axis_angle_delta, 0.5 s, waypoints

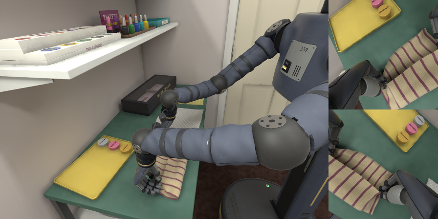R 545 34 490, -52 18 -84, 83 -13 -54, 0, tips 14 44 125, 25 50 126, 2 48 126, -13 47 122, -27 49 110. L 595 219 486, -54 6 -84, -81 24 53, 0, tips 13 -49 122, 21 -50 125, 4 -48 126, -13 -47 122, -27 -49 109. Base. Camera 524 623 1021, 8 -86 -50, -100 -6 -6

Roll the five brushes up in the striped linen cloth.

right position: 0.3 -0.2 0.3; rotation: 0.09 -0.50 -0.86 0.1; gripper: 6.1; thumb: 0.2 -4.1 0.0; index: -0.2 4.0 0.0; middle: 0.2 4.1 0.1; ring: 0.0 4.4 0.0; little: -0.1 4.3 -0.2
left position: 0.2 0.0 0.2; rotation: -0.76 0.65 -0.03 0.5; gripper: 6.3; thumb: 0.1 4.4 0.4; index: 0.1 -3.9 0.2; middle: -0.1 -4.3 0.0; ring: 0.0 -4.3 0.0; little: -0.2 -4.0 0.0
base: 0.0 0.0 0.0
